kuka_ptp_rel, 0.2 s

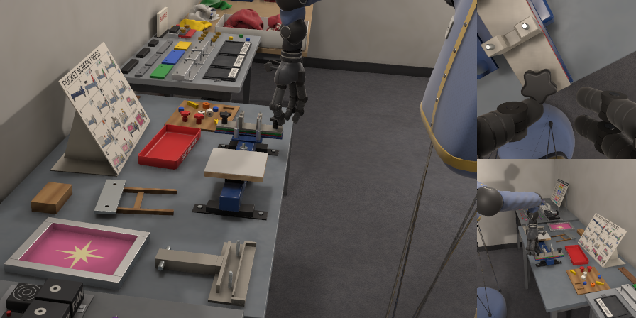R joints 87 76 -102 131 -79 -10 -93, 491 -443 121, 0 0 -100, -54 -84 0, 30, tips 0 -24 175, 15 28 178, -15 29 178. Torso joints 781. Base. Camera 475 1348 801, 8 -90 -42, -99 -11 5

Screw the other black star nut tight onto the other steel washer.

PTP_REL {A1 -0.04, A2 -0.90, A3 0.46, A4 -1.64, A5 -0.07, A6 0.57, A7 -0.68}
GRIP(41.7)
SET_thumb({thumb_x 0.0, thumb_y -3.2, thumb_z 0.2})
